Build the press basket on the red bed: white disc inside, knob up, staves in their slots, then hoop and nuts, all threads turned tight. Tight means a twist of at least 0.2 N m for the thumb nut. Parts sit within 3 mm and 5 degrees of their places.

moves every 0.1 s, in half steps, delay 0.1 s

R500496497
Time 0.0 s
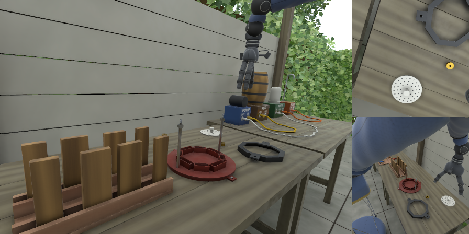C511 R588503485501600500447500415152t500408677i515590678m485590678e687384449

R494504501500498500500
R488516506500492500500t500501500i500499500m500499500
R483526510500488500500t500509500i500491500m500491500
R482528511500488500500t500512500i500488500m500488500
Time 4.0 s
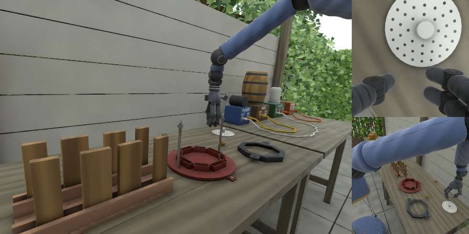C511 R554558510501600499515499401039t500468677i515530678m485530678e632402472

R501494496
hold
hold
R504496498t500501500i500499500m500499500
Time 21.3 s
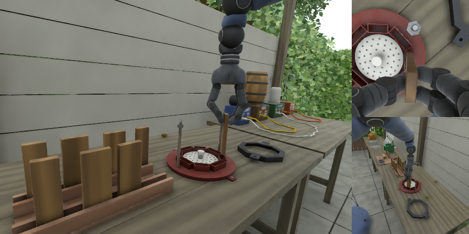C511 R545531407505600499599495490007t500485676i515514678m485514678e638397390

hold
R502504494500498503500
R504512488502498504500
R503516490
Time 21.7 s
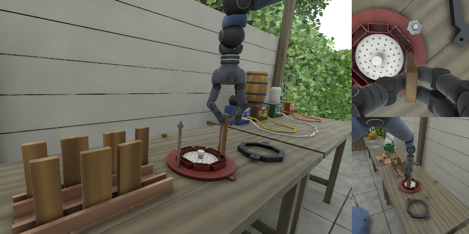C511 R545532406504600500600496491007t500485676i515514678m485514678e639398390

R502518494
R500520497
R500520497
R500510497
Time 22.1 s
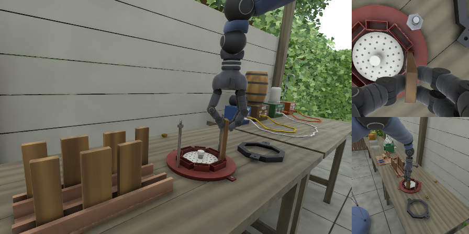C511 R545537405504600500600496491007t500485676i515514678m485514678e638401391

R501500498
hold
hold
Rt500520491i500483493m500484493
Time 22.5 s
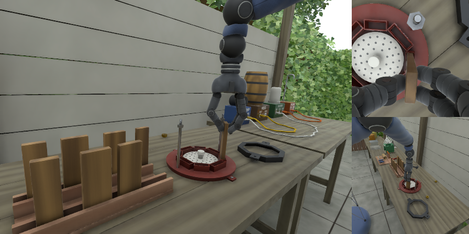C511 R545538405504600500600496491007t500485676i515514678m485514678e638401392

R501498498t500507497i500494498m500494498
Rt500499500i500501500m500501500
Rt500498500i500502500m500502500
Rt500497500i500503500m500503500
Ri500503500m500503500
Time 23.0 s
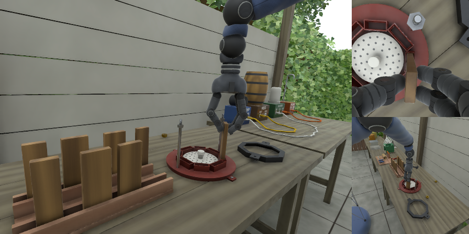C511 R545538405504600500600496491012t500482676i515517678m485517678e638401392

R501484496
R499470494t500499500i500502500m500502500
R494454488500502500500t500499500
R485448476500506500500t500496501i500504500m500504500
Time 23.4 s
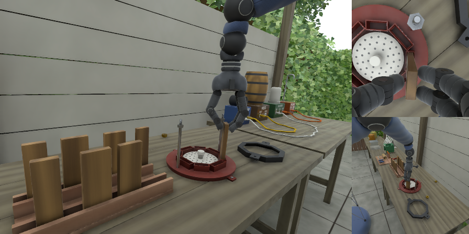C511 R544534405503600500600497491017t500480676i515519678m485519678e639398390

R466462452500512500500i500503500
R448478429500520500500t500497500
R440490420499524502500
R441496418499522502500
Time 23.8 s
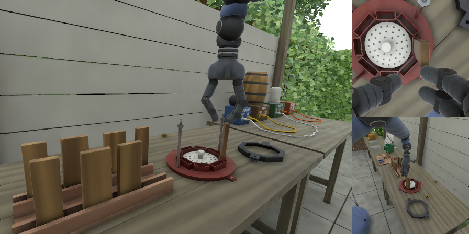C511 R536527393503600501598497479024t500476677i515522678m485523678e633400393

R445498426500520500500e447530530
R451498438500518500500e451530528
R450498443499518502500
R451496448499518502500e447514518
